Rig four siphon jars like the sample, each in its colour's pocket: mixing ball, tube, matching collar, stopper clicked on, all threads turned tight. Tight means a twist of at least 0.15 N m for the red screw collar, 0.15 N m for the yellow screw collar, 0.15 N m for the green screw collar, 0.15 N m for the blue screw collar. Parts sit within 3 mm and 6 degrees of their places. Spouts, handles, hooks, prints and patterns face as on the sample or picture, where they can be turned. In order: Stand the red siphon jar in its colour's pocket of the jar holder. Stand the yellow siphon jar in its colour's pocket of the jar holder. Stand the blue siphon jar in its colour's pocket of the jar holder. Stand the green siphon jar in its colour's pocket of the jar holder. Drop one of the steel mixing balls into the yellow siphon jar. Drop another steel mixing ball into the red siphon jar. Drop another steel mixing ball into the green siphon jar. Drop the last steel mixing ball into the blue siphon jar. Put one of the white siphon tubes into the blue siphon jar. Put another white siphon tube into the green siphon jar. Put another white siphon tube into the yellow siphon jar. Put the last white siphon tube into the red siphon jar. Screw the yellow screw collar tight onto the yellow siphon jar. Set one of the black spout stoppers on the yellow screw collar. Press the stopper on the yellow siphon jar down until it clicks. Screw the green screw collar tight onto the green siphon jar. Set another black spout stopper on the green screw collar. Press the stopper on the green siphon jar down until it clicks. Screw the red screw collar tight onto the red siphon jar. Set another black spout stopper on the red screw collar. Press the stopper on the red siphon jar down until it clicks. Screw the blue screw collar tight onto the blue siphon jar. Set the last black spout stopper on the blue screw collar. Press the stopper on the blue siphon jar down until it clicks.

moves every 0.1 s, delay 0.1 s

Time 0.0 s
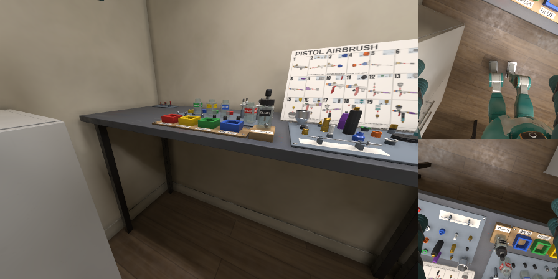C520 R537465288499600500401499513126t500425646i512574647m488574647e608422267 L469459328500600501599500487126t500575645i512426647m488426647e405419292 E507520

hold
B502501496
B506502486
B512504472
B518506458
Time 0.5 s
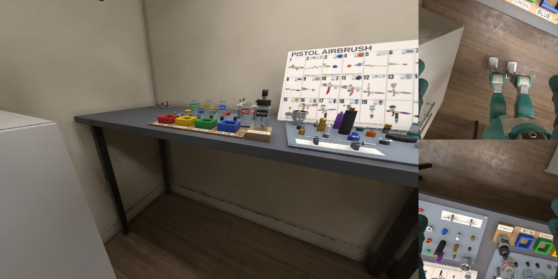C520 R538465288499600500401499514126t500425646i512574647m488574647e608422268 L470459329500600501599500486126t500575645i512426647m488426647e405420292 E507520

B523508446
B527509437
B529510432
B531510429
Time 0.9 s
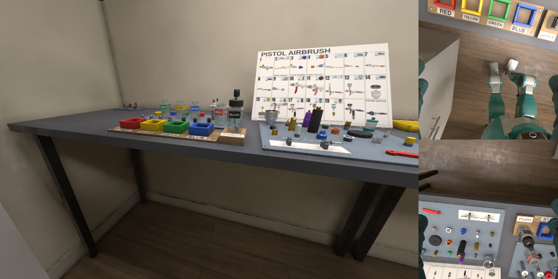C520 R538464288499600500401499515126t500425646i512574647m488574647e607421267 L471458330500600501599500485126t500575645i512426647m488426647e405418291 E507520

B531510428
B530510430
B528509435
B524508444
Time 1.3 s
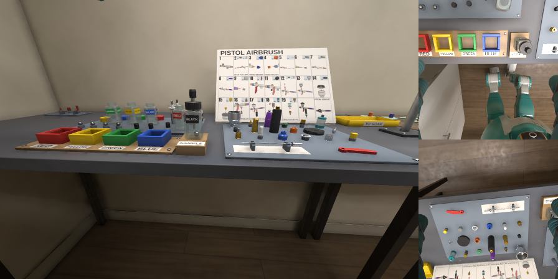C520 R537466287499600500401499515126t500425646i512574647m488574647e606423267 L469460329500600500599500485126t500575645i512426647m488426647e404420290 E507520

B519507454
B514505466
B509503480
hold
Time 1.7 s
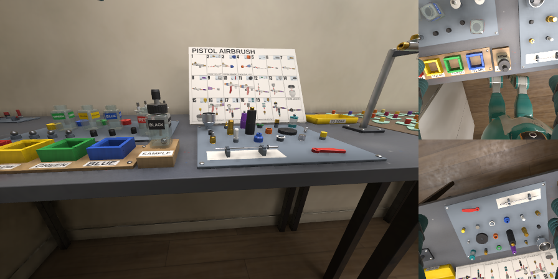C520 R538464289499600500401499513126t500425646i512574647m488574647e609421269 L470458330500600500599500487126t500575645i512426647m488426647e406418292 E507520

hold
hold
hold
hold
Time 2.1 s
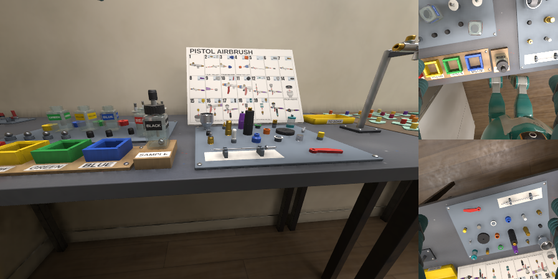C520 R536465292499600500401499513126t500425646i512574647m488574647e607423272 L468459333500600501599500487126t500575645i512426647m488426647e405420297 E507520

hold
hold
hold
E512500
E538500
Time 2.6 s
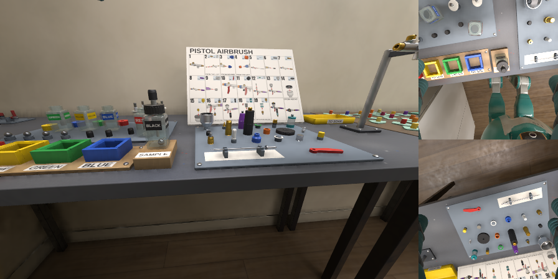C520 R537465292499600500401499513126t500425646i512574647m488574647e607423272 L468459333500600501599500487126t500575645i512426647m488426647e405420296 E507520

E569500
E589500
E590500
E568500
